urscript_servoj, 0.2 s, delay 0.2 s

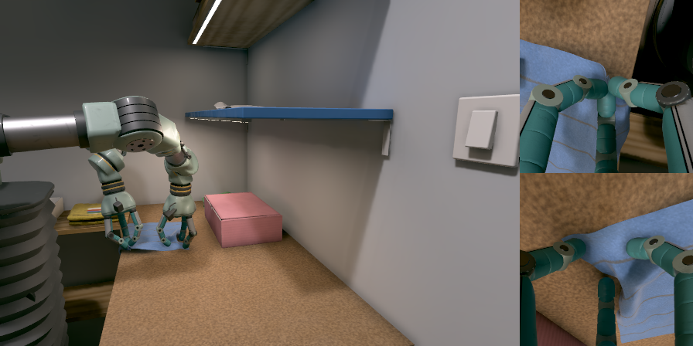R joints 98 1 -121 73 -85 70 103, 528 48 18, -5 11 -99, -50 86 12, 43, tips 0 -30 146, 26 14 146, -26 15 147. L joints 87 32 -104 131 -139 85 -72, 391 69 25, 17 -19 -97, -86 -51 -5, 0, tips 0 10 143, 5 -4 142, -5 -3 142. Torso joints 289. Base. Camera 355 -887 385, 42 89 -17, 90 -43 1
servoj([1.7108, 0.0161, -2.1091, 1.2677, -1.4806, 1.2198, 1.7990]) # right
rq_move(177) # right
set_thumb([0.000, -0.030, 0.146]) # right
set_index([0.026, 0.014, 0.146]) # right
set_middle([-0.026, 0.015, 0.147]) # right
servoj([1.5164, 0.5593, -1.8079, 2.2792, -2.4283, 1.4852, -1.2497]) # left
rq_move(255) # left
set_thumb([0.000, 0.010, 0.143]) # left
set_index([0.005, -0.004, 0.142]) # left
set_middle([-0.005, -0.003, 0.142]) # left
set_torso([0.289])
set_base([0.000, 0.000, 0.0000])

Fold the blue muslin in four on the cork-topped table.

servoj([1.7069, 0.0693, -2.1186, 1.2871, -1.4823, 1.2140, 1.7665]) # right
rq_move(166) # right
set_thumb([0.000, -0.039, 0.148]) # right
set_middle([-0.025, 0.014, 0.147]) # right
servoj([1.5038, 0.4662, -1.7983, 2.2413, -2.4641, 1.5168, -1.1823]) # left
rq_move(242) # left
set_thumb([0.000, -0.006, 0.134]) # left
set_index([-0.013, 0.007, 0.128]) # left
set_middle([0.013, 0.008, 0.128]) # left
set_base([0.000, 0.000, -0.0001])
